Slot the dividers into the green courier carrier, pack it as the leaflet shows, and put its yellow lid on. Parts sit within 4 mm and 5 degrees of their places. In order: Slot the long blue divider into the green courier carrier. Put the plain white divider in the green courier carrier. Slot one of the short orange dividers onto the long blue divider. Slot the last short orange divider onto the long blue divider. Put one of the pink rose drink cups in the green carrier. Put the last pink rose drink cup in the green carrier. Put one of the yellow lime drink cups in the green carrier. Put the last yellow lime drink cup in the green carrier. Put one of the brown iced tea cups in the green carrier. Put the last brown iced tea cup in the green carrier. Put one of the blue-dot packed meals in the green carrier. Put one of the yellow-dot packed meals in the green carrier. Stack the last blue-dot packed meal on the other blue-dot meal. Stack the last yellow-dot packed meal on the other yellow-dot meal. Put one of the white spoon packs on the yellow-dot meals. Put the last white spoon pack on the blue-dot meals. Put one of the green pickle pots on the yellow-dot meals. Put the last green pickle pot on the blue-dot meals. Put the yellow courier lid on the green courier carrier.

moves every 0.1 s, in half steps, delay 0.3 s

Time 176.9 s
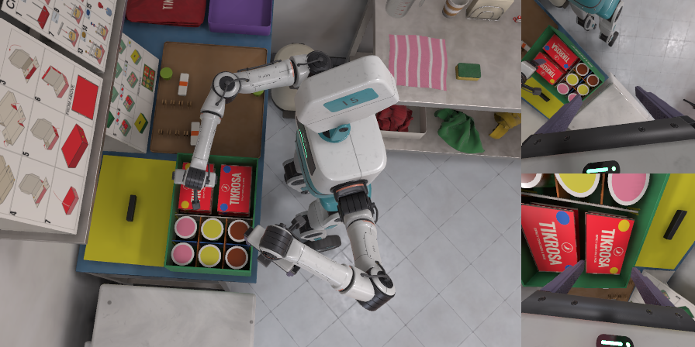C572 R456912382489595528401487506095e484841434 L519838297500600500579500439128e582805273

R482510604495500496500
R480514603495500496488
R481516601492500497500e518504600
R483516602492500497493e525504598
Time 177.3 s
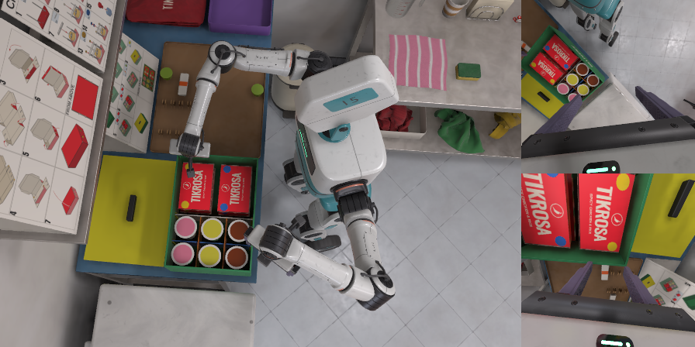C572 R452912404491597522401490507074e482840460 L519838297500600500579500439128e582805273

R483514602493500495500
R481514601493500495500
R481516601492500497500
R481514601492502497500
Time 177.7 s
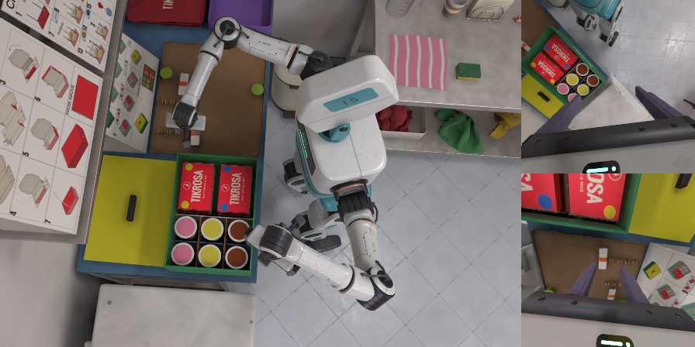C572 R448915424493598517401492507055e486841476 L519838297500600500579500439128e582805273

R483514602492502497500
R481514601492500497500
R481518601495500496500
R482522600494500498500
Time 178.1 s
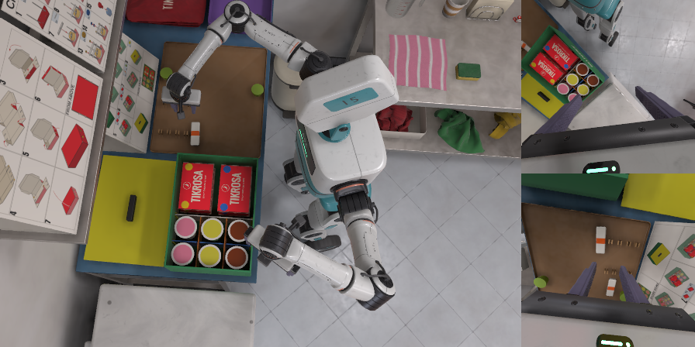C572 R444919449496599510400495508055e496846498 L519838297500600500579500439128e582805273

R482528598492500497500e532512535
R483538596492500497500e527508526
R483552585494500498500e517514517
R487564574494500498500
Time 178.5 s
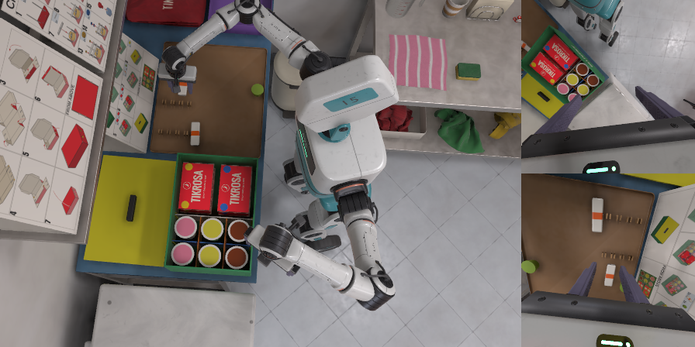C572 R440923468498600505400497508055e503849506 L519838297500600500579500439128e582805273

R490568552
R493564531
R497548514
R500532506
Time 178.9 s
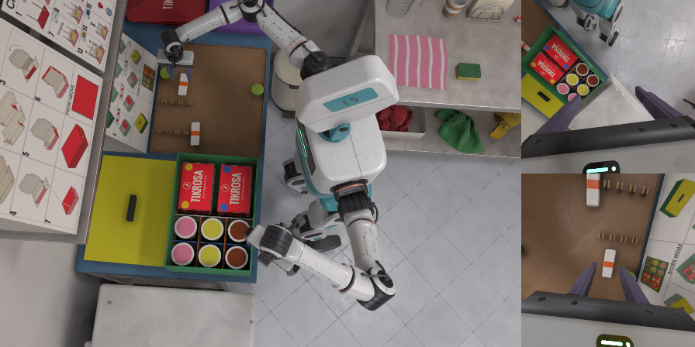C572 R437935486501600500400501508055e507852509 L519838297500600500579500439128e582805273

R499514502
R500504500
R499500497
hold
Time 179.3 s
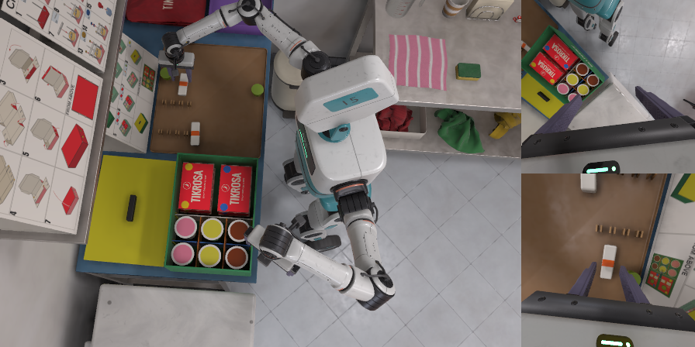C572 R437945489500600500400500508055e506856509 L519838297500600500579500439128e582805273

R500502500
R500518500
R501534498498500499500
R501542498
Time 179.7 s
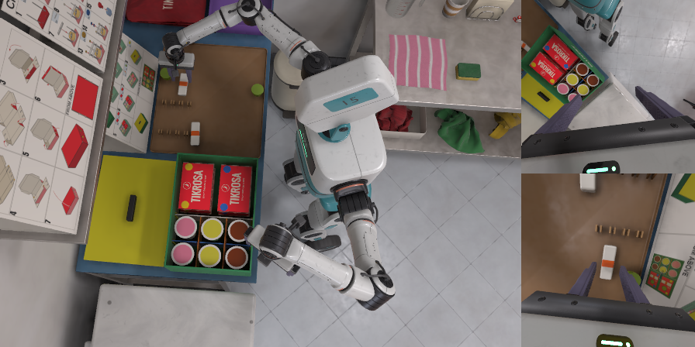C572 R437945489500600500400500508055e506856509 L519838297500600500579500439128e582805273

R501540498
R500532500
R498524499499500502476
R500514500
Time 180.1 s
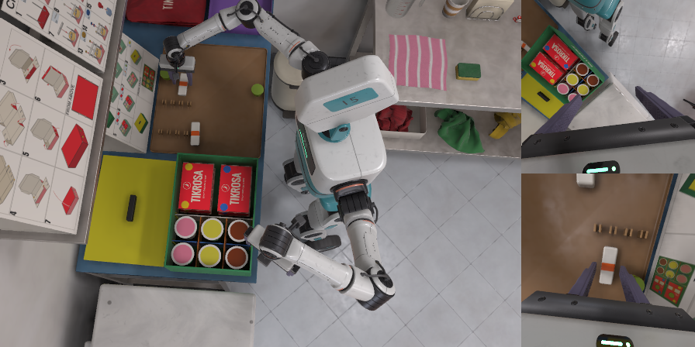C572 R437953489501600500400501508055e504859507 L519838297500600500579500439128e582805273

R500506500
hold
hold
hold
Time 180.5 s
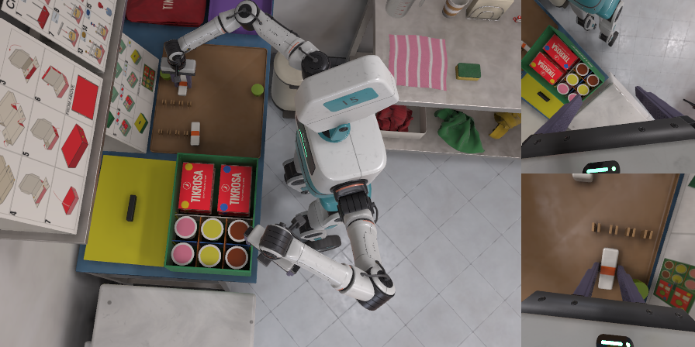C572 R437957488500600499400500508034e504861507 L519838297500600500579500439128e582805273

R500500500500500500496
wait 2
R500474500
R501444498
R501416490
R505404480
R506406466
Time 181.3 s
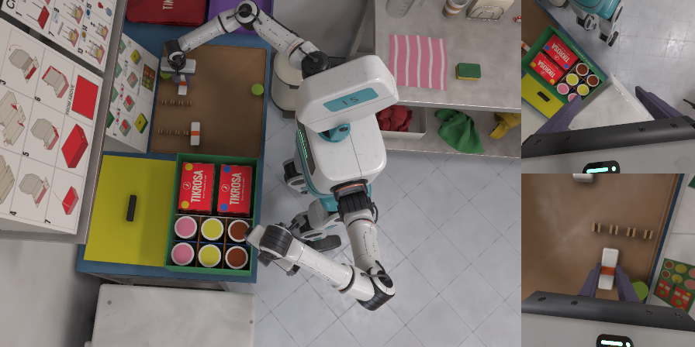C572 R437955488500600499400500508034e505860507 L519838297500600500579500439128e582805273

R508416454501504498500e499468497
R509432446501518498500e489470490
R509448438501530498500
R512460430500536500500
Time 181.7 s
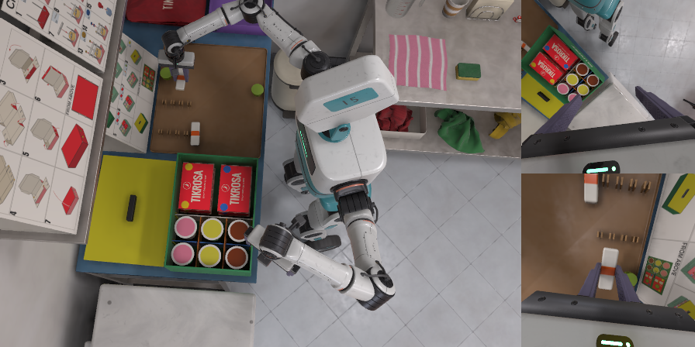C572 R437935484499600499400499508034e507854510 L519838297500600500579500439128e582805273

R511464421498536499500
R514474414498536499500
R515480404500536500500
R516484400500538500500
